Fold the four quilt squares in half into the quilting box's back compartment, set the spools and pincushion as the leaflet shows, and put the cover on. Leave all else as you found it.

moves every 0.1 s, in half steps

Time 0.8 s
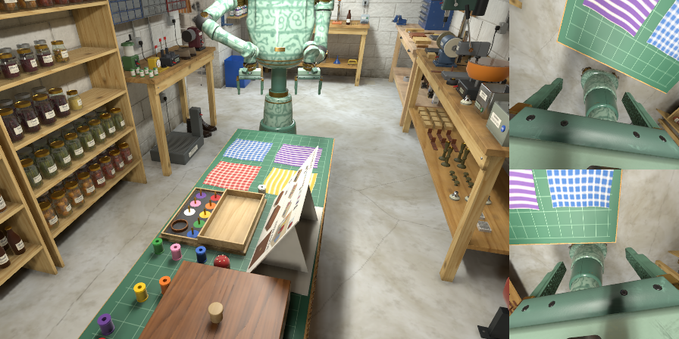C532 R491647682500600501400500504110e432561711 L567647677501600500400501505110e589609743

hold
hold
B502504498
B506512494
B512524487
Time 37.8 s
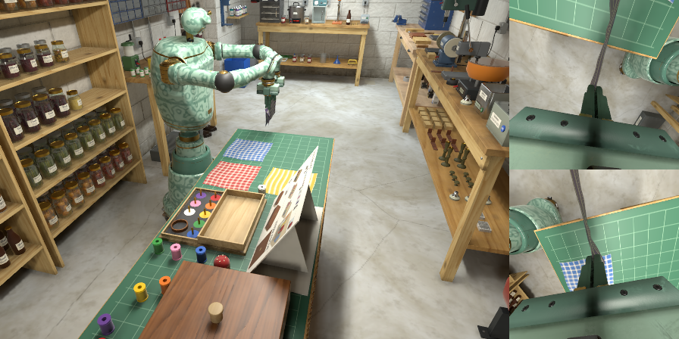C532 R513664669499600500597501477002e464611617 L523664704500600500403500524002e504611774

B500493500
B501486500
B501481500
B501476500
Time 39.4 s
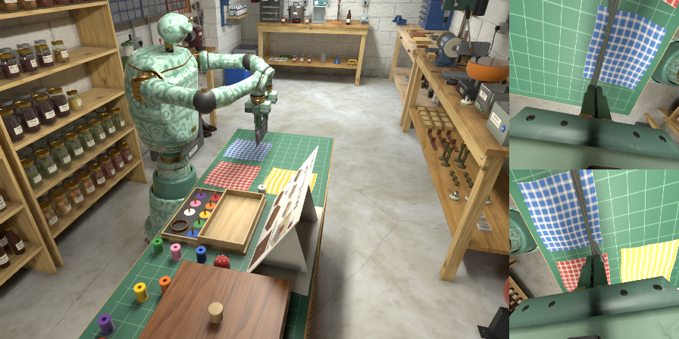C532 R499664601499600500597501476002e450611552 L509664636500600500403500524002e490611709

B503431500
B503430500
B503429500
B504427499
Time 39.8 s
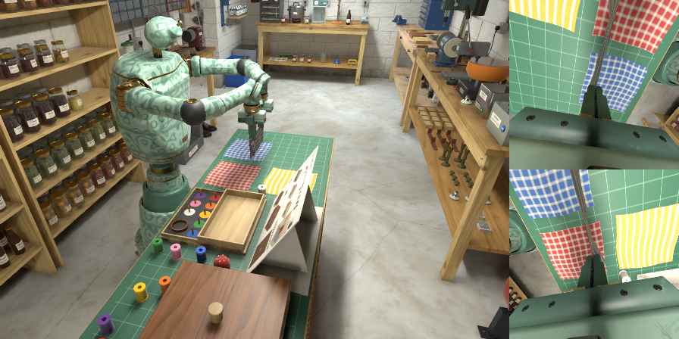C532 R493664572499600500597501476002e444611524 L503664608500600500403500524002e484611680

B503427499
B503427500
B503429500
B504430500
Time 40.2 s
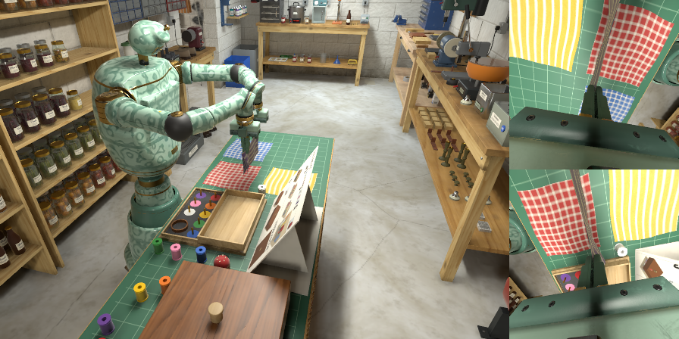C532 R487664543500600500597501476002e438611494 L497664578500600500403500525002e478611651

B503431500
B503433500
B503435499
B503437499
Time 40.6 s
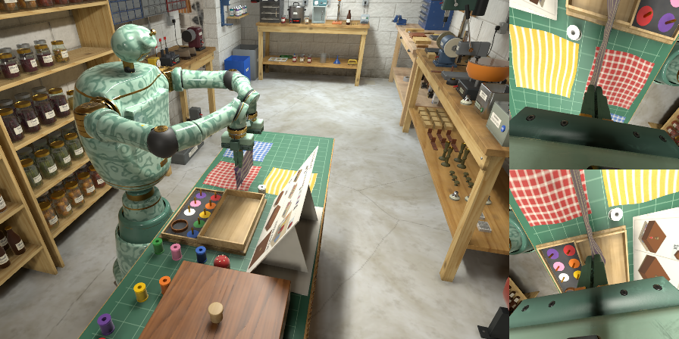C532 R481664515500600500597501476002e432611466 L491664550500600500403500525002e473611623

B502441500
B502444500
B503447500
B503452500
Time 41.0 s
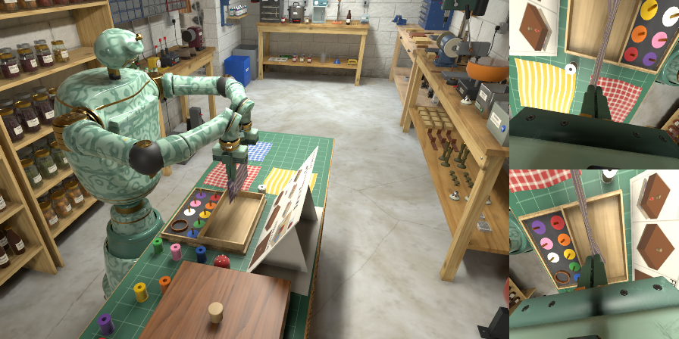C532 R477664492500600500597501476002e427611443 L486664527500600500403500525002e468611599

B502455500
B501460500
B501464500
B502468500
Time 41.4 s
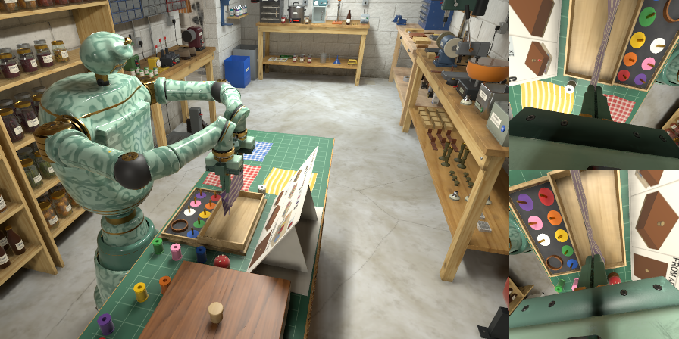C532 R473664476500600501597501476002e423611426 L483664511500600500403500525002e464611582

B502473500
B501478500
B500484500
B500489500
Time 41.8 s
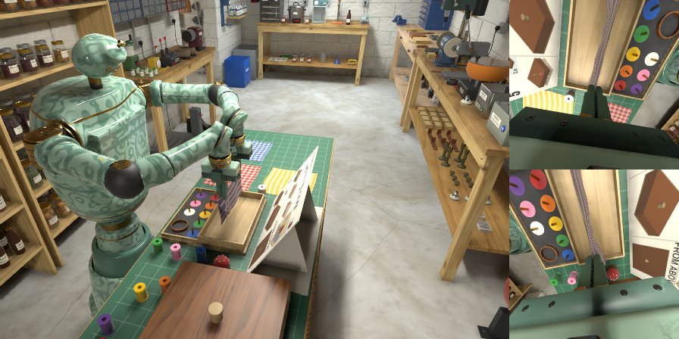C532 R471664468500600501597501476002e422611416 L481664503500600500403500525002e462611573

B500494500
hold
hold
hold
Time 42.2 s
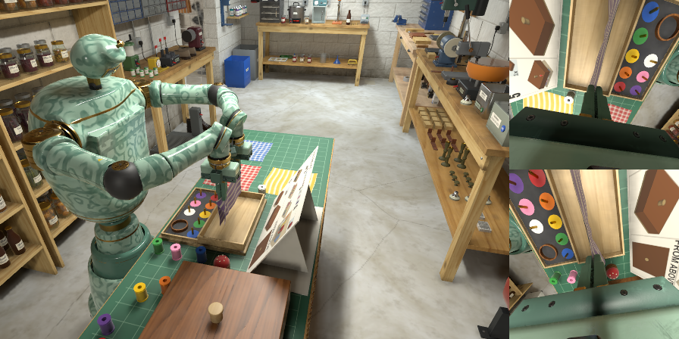C532 R471664467499600500597501476002e421611415 L481664502500600500403500525002e462611571

hold
hold
hold
hold
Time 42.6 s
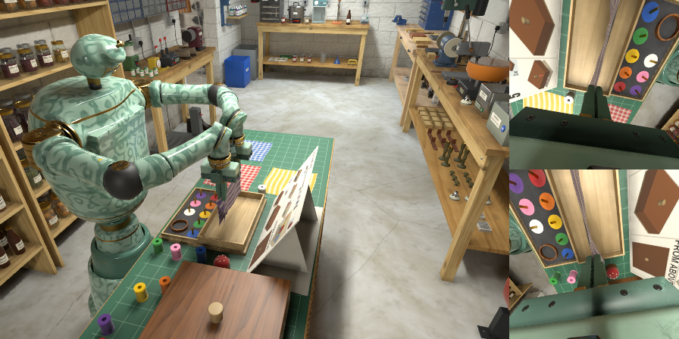C532 R471664467499600500597501476002e421611415 L481664502500600500403500525002e462611571

hold
hold
hold
hold
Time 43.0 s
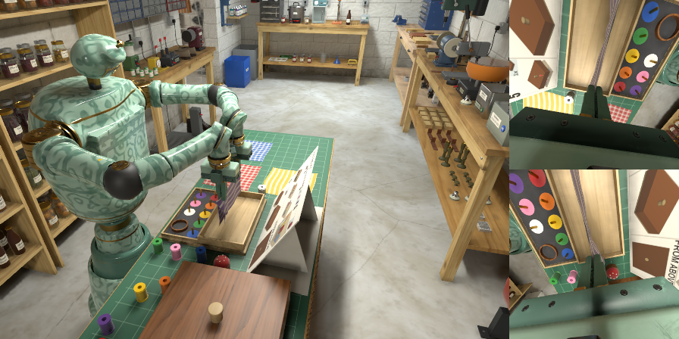C532 R471664467499600500597501476002e421611415 L481664502500600500403500525002e462611571

hold
hold
hold
R514506496498500495500 L513506498498500495500
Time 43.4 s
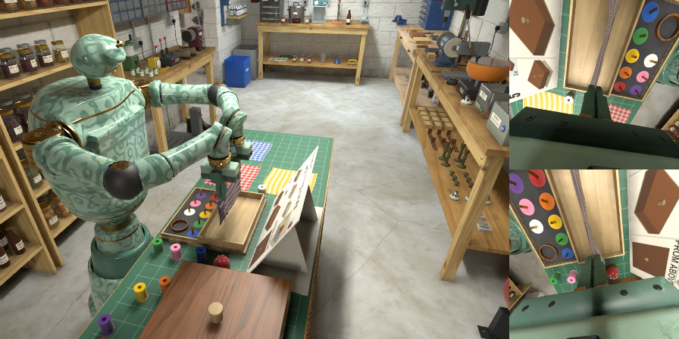C532 R472664467500600500597500476002e421611415 L481664502500600500403500525002e462611571

R528512495497500489500 L526512494497500489500
R533516493496500486500 L532516492496500486500
R532518492496502486500 L529516493496500486500
R527516492496502486500 L526516494498500487500
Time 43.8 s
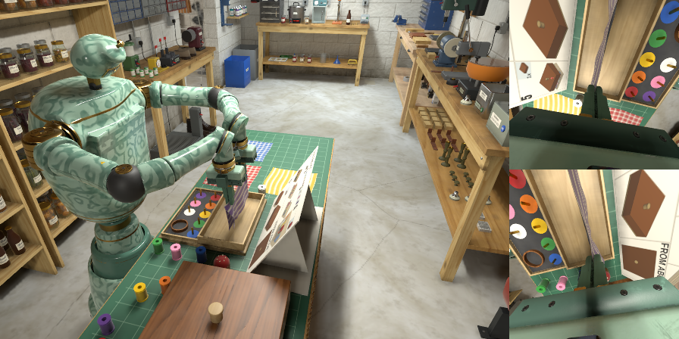C532 R478668465509600498597491476002e422614416 L488667501509600498404510525002e462614571

R523514494498500487500 L523516494497500489500
R521516495498500487500 L521518495497500489500
R520518497497500489500 L520516497497500489500
R518516496497500489500 L518516496497500489500
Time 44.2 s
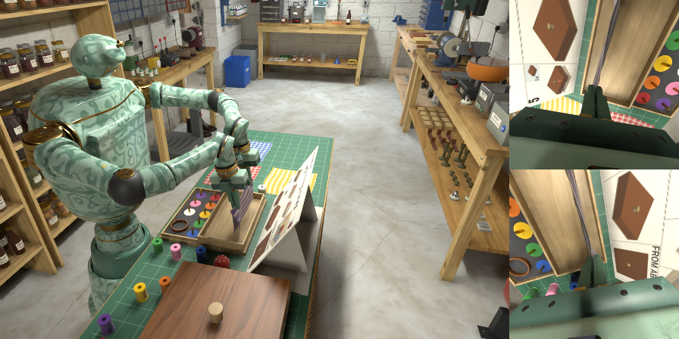C532 R483671464517599496596483476002e422617416 L492671500517599496405517525002e462617571

R515518497498500490500 L515518497497500489500
R513516498498500490500 L511518497497500489500
R508516498496500491500 L505516498498500490500
R502518501496500491500 L502516501498500492500
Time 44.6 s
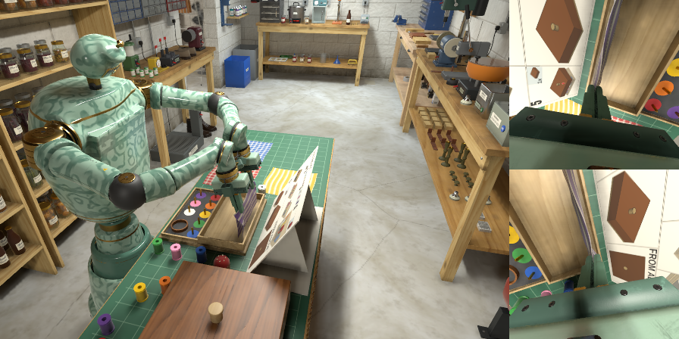C532 R486675464523597494594476476002e421620416 L495675499524597494406524524002e461620571

R496518503498500490500 L497518501496500491500
R493518501498500490500 L492518502497500489500
R490518502497502489500 L489518503498500490500
R487518502497502489500 L489518503498500490500
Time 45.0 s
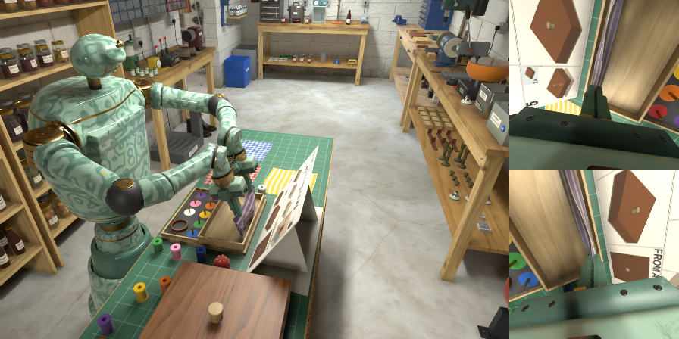C532 R484679464530595492592469476002e420623415 L493679500530595493408531524002e461623574

R486518504498500490500 L486518504496500491500
R485518503498500492500 L485518503496500491500
R485516503496500491500 L484516505498500490500
R484516505496500491500 L484516505498500490500
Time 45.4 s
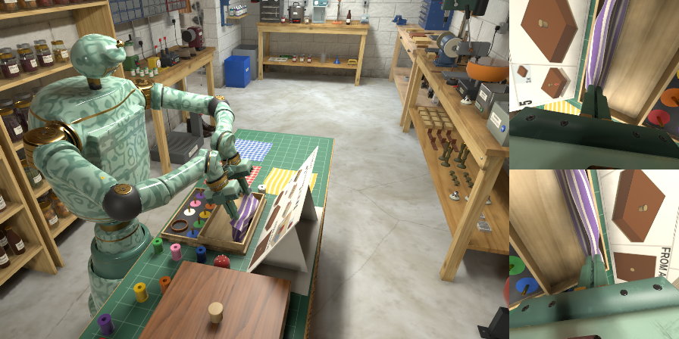C532 R481683465537593490590462477002e418626413 L490683500537593491410538523002e460626576

R481518506498500492500 L481516506498500492500
R481518506498500490500 L481516506498500492500
R482516504498500490500 L482516504498500492500
R482516504498500492500 L482518504498500492500
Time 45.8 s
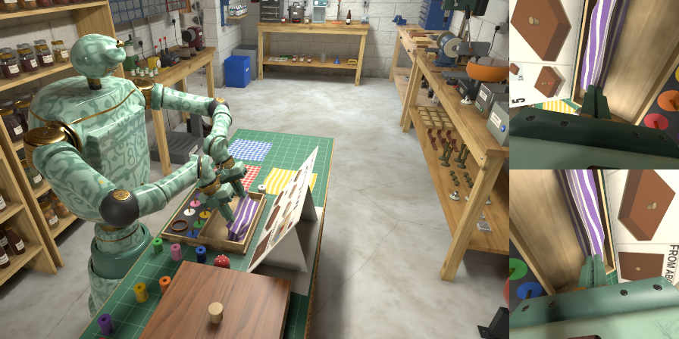C532 R477687466543590489587456477002e416629411 L487686501542590489413544522002e459629578

R482516504497500494500 L484516505498500492500
R484516505498500492500 L484516505498500492500
R484514505499500493500 L484516505499500493500
R482516504499500493500 L482516504499500493500
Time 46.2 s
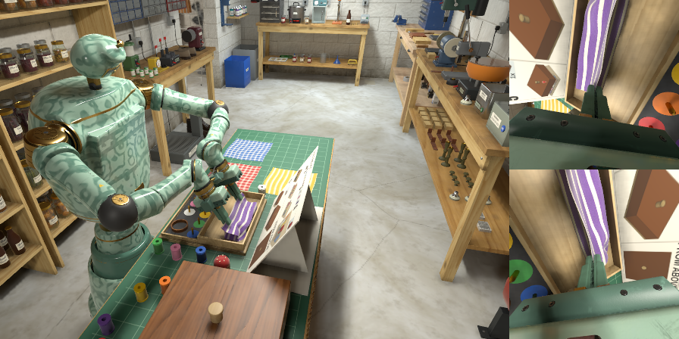C532 R474690467547587488584451478002e414632410 L483690502547587488416549522002e458632580

R485514503498500492500 L484512505498500492500
R486512504498500492500 L484512505498500492500
R484512505498500495500 L484514505498500492500
R485512503498500495500 L486512504498500495500
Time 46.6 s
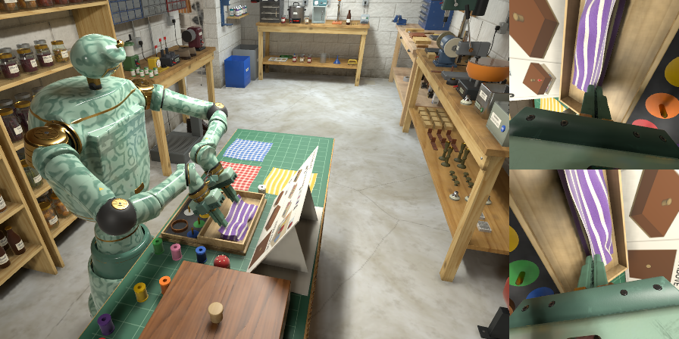C532 R471693468551585487582447479002e413635410 L480693503552584486418554521002e457635581

R487512502498500495500 L489512503498500495500
R489510503498500495500 L489510503498500495500
R489510503497500496500 L489510503
R489508503499500497500 L489508503499500497500
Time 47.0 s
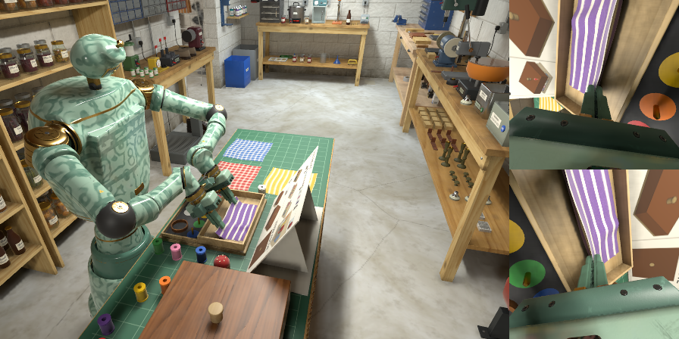C532 R469695468554583486580444479002e412637410 L478695503554583486420556521002e456637582

R492508502499500497500 L492508502
R492508502 L492506502499500497500
R492506502 L492506502
hold
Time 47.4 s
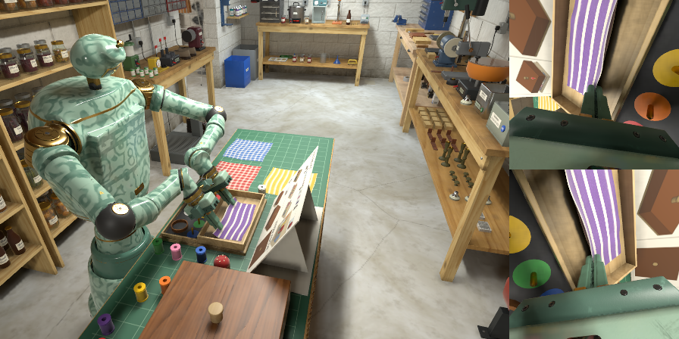C532 R467697469555582486580443479002e411638410 L476697504556582485421558520002e456638582

hold
hold
R503498499501500498516 L503498499500500500516
R503496499 L503496499
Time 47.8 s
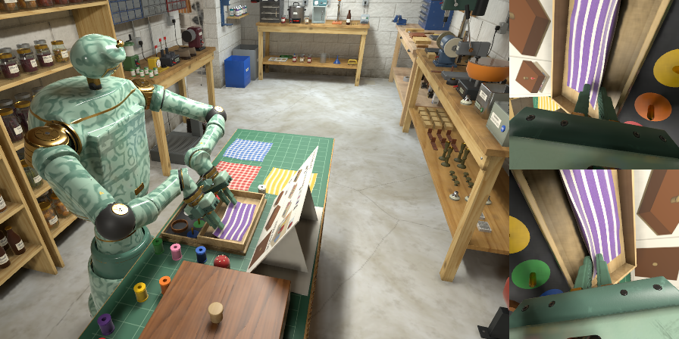C532 R468697469556582486579443479018e411638410 L477697504556582485421558520018e456638582

R500494500 L500492500
R496490503 L496490500
R492488502 L492488502
R490484502 L489486503
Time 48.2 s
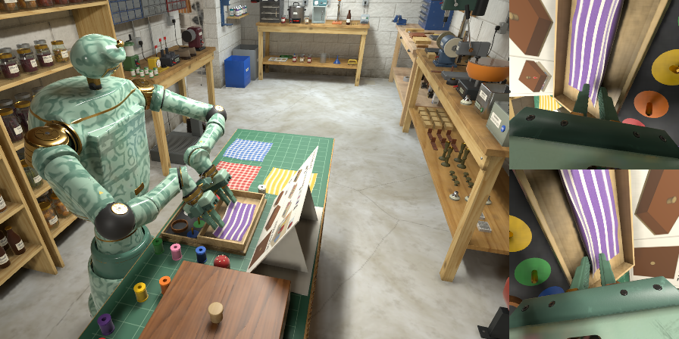C532 R467695469556582486579443479018e411638410 L476695504556582485421558520018e456638582

R487482502 L489482503
R486480504 L486480504
R484478505 L485478503
R484478505499500502506 L484478505502500501506
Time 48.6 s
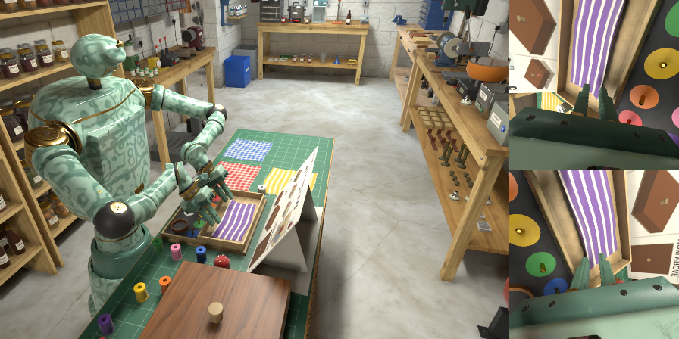C532 R464691470556582486579443479018e411636409 L473691505556582485421557520018e456636583

R482482504501500507500 L482482504502500508500
R481488506503500515512 L481486506505500516508
R477490506506500523500 L477488506507500522500
R474488506507500529506 L474488506508500527507
